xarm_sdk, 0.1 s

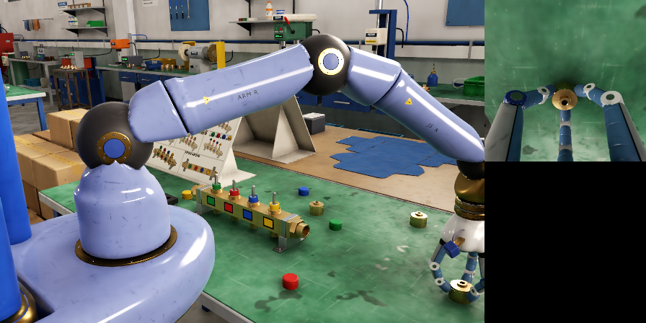R 532 -373 26, 0 0 -100, 50 86 0, 34, tips 0 -26 146, 21 12 146, -22 13 146. Base. Camera -257 -576 506, 68 67 -30, 69 -72 -3
arm.set_servo_cartesian([531.5, -373.1, 26.0, 179.8, -0.2, 149.8])
arm.set_gripper_position(204)
arm.move_thumb(0.0, -25.6, 146.3)
arm.move_index(21.1, 11.9, 146.3)
arm.move_middle(-21.6, 12.9, 146.0)
base.move(0.0, 0.0, 0.0)

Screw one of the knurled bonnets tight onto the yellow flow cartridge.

arm.set_servo_cartesian([531.3, -372.6, 29.3, 179.8, -0.2, 149.8])
arm.set_gripper_position(114)
arm.move_thumb(0.0, -12.5, 141.5)
arm.move_index(5.8, 3.3, 138.8)
arm.move_middle(-6.6, 4.0, 139.3)
